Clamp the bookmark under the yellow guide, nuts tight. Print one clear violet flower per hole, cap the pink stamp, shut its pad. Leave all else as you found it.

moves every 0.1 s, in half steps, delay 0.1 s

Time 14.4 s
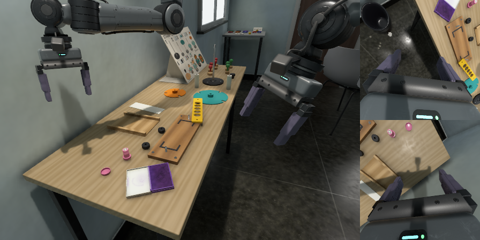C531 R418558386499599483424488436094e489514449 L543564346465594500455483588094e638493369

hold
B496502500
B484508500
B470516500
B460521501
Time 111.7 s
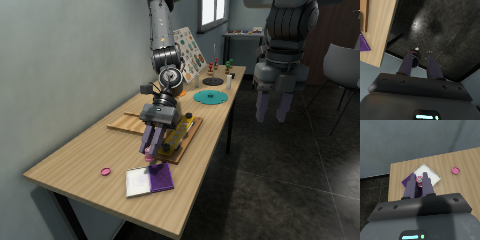C531 R480586349472561426406500535016e485499461 L553565358500600500600500494037e592463306

R514548490
R504542501
R501526504
R499516504
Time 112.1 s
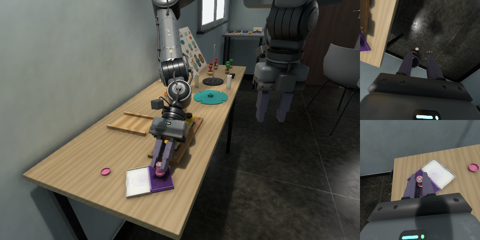C531 R483595347473561425406500534016e489505458 L553565358500600500600500494037e592463306

R501510502
R501502502
R500492500
R500466500
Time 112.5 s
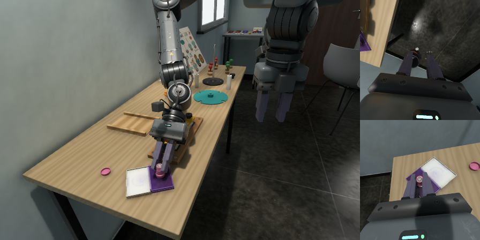C531 R483595347473561425406500534016e489504458 L553565358500600500600500494037e592463306

R500444506
R503452532
R511474560500502500500
R517490581e468478555
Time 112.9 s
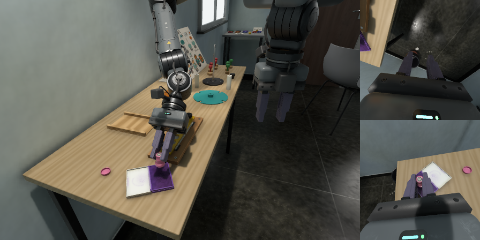C531 R484586352473561425406500534016e482497466 L553565358500600500600500494037e592463306

R518498591500504500500e471484562
R516500593500504500500e476506578
R517504589500504500500e484516579
R514514569e494520561
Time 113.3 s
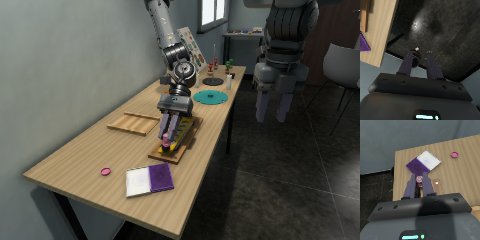C531 R488585372471561426407500537016e476497482 L553565358500600500600500494037e592463306

R508524542e504528543
R502524520e506524521
R501520504e507516504
R501512498e505510497
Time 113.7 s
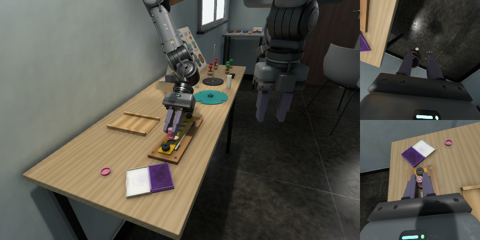C531 R489589381470561426407500537016e477502487 L553565358500600500600500494037e592463306

Re501502498
hold
hold
R500500500
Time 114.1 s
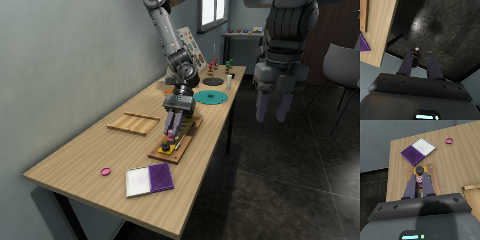C531 R489590380470561426407500537016e477502487 L553565358500600500600500494037e592463306

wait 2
R500508500
R499514502
R499516502
R499514502e506518506
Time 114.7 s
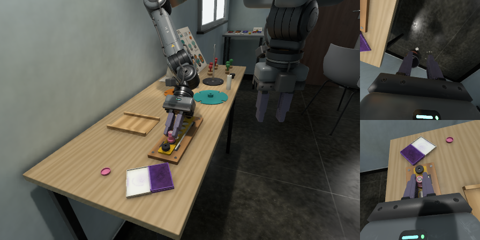C531 R489592380470561426407500537016e478504486 L553565358500600500600500494037e592463306

R501512502e509522511
R503510505e507518511
R501510502e505512506
hold
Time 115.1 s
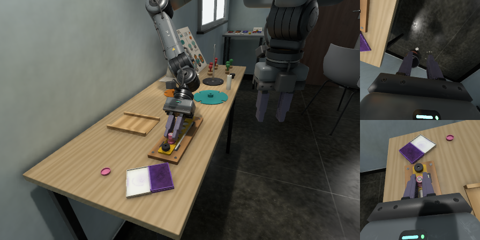C531 R489594381470560426407500538016e479507489 L553565358500600500600500494037e592463306

hold
hold
R501502502
R500492500
R499470496
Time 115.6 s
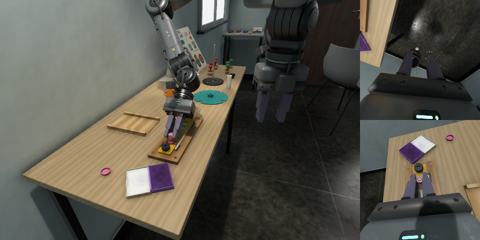C531 R489593381470561426407500537016e479507489 L553565358500600500600500494037e592463306

R496452486
R490460457
R487478427500498500500
R483490405500496500500
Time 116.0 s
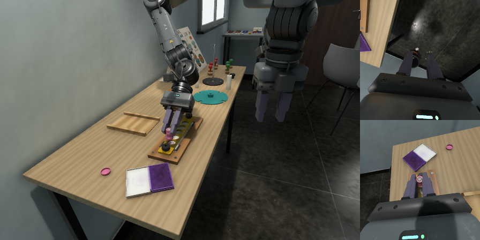C531 R487586372471561426407500537016e478504485 L553565358500600500600500494037e592463306

R481496398500496500500
R482502400500496500500
R485512412
R492532445500498500500
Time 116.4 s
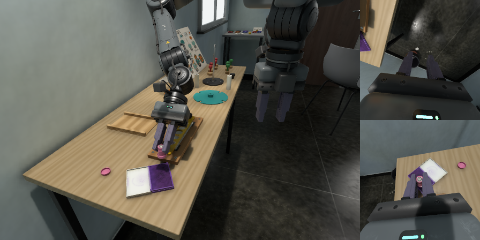C531 R484586352473561425406500534016e483505472 L553565358500600500600500494037e592463306

R496548478
R498546499
R501532504
R501520502
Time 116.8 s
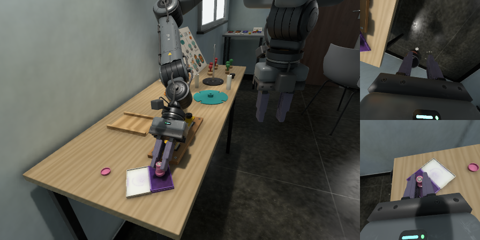C531 R483594347473561425406500534016e489510463 L553565358500600500600500494037e592463306

R501510502
R501500502
R500488500
R501460502
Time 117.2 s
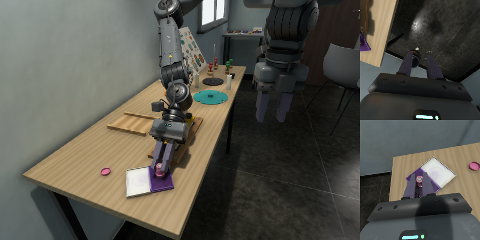C531 R483595348473561425406500534016e490511463 L553565358500600500600500494037e592463306

R500440513
R507454546500502500500e463468545
R518480579e464476562
R523496597500502500500
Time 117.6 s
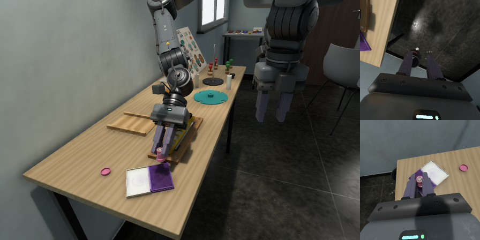C531 R485585357472561426406500535016e482504473 L553565358500600500600500494037e592463306

R523500601500504500500
R523500601
R522502599500502500500
R518512583500504500500
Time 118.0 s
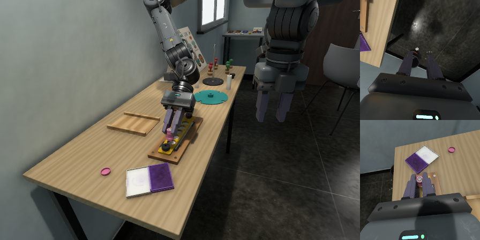C531 R490585377471561426407500537016e478503486 L553565358500600500600500494037e592463306

R513522559
R508526528
R502524507
R500514500
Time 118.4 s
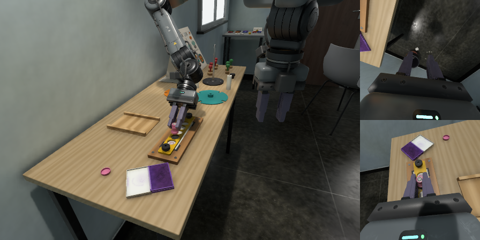C531 R492590388470561427407500538016e478505495 L553565358500600500600500494037e592463306

R500504500
hold
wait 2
R500506500
R498514499
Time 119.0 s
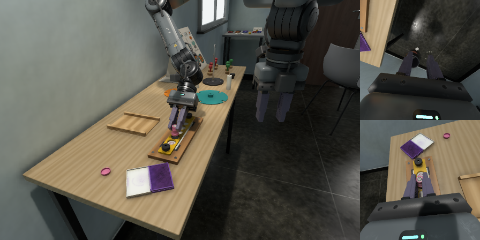C531 R492591388470561427407500538016e478505495 L553565358500600500600500494037e592463306

R500516500
R502514501
R501512502
R501510502
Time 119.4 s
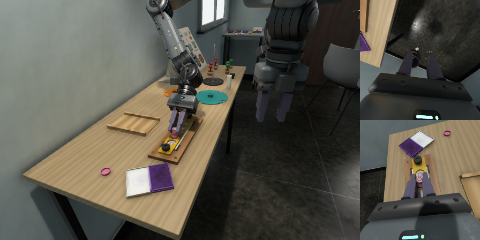C531 R492594388469561427408500538016e479507494 L553565358500600500600500494037e592463306

R501510502
hold
hold
R502502501
R500492500
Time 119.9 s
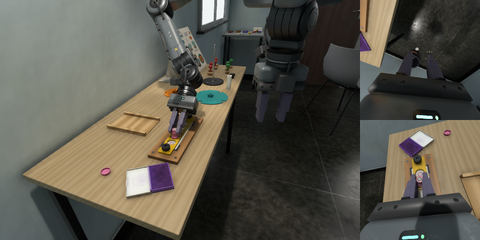C531 R492594388469560426408500538016e479507494 L553565358500600500600500494037e592463306

R499472498
R497456489e487472500
R490460464500498500500
R484474435
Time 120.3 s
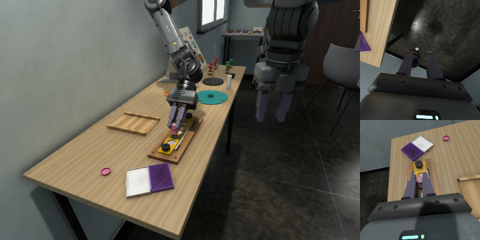C531 R491587384470561426407499537016e477503493 L553565359500600500600500494037e592463306

R483488413500498500500
R479496404500496500500
R478498401
R478500401500498500500
